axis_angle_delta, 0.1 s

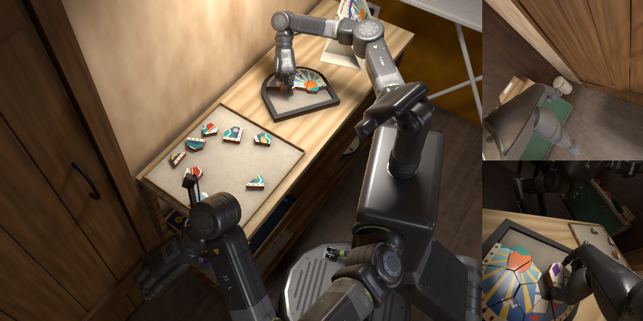R 425 -493 64, 0 0 -100, -39 92 0, 30, tips 15 16 124, 15 77 125, 6 45 62, -10 43 56, -22 42 51. L 448 396 364, 0 0 -100, -76 -65 0, 96, tips 15 12 123, 21 -106 124, 4 -106 125, -13 -107 122, -28 -104 102. Base. Camera 189 665 1240, 20 -54 -82, -95 -33 -1

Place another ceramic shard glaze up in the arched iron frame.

right position: 0.0 0.0 -0.3; gripper: 1.5; thumb: 0.0 1.0 -0.1; index: 0.2 -1.0 -0.1; ring: 0.0 0.0 0.0; little: 0.0 0.0 0.0
left position: 0.0 0.0 0.0
base: 0.0 0.0 0.0
